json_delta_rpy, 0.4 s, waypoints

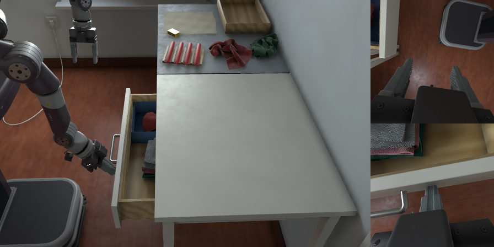R 473 -160 67, 57 -1 -82, 0 -100 1, 0. L 347 244 273, -5 -27 -96, -100 3 4, 69. Base. Camera 669 -954 1015, 5 74 -67, 100 -5 2

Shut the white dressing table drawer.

{"right": {"position": {"x": 90.7, "y": -0.3, "z": 2.9}, "rotation": {"roll": 0.1, "pitch": -1.2, "yaw": -0.1}}, "left": {"position": {"x": 0.8, "y": 0.1, "z": -0.3}, "rotation": {"roll": 0.0, "pitch": 0.2, "yaw": 0.0}}}
